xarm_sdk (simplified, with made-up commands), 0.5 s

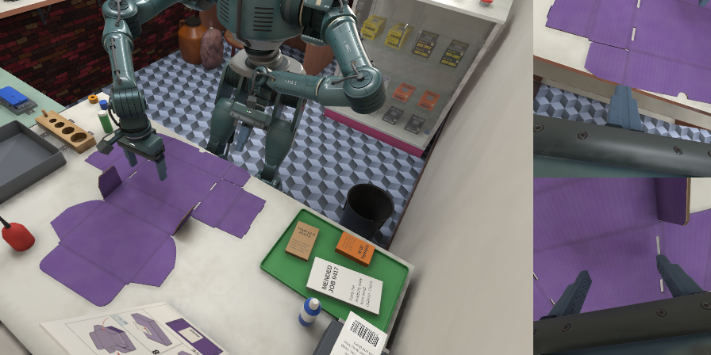R 576 -37 852, 1 0 -100, 0 -100 0, 90. L 373 131 852, 65 -1 -76, -1 -100 1, 0. Base. Camera 977 467 1495, -62 -25 -74, -45 89 8
right.set_servo_cartesian([575.6, -37.3, 852.4, -179.8, -0.4, 0.1])
right.set_gripper_position(695)
left.set_servo_cartesian([372.9, 130.5, 851.6, 179.5, -40.2, -0.2])
left.set_gripper_position(0)
base.move(0.0, 0.0, 0.0)

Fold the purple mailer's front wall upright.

right.set_servo_cartesian([575.3, -37.4, 832.3, -179.8, -0.4, 0.1])
left.set_servo_cartesian([357.9, 131.1, 824.0, 179.6, -40.2, -0.3])
left.set_gripper_position(3)
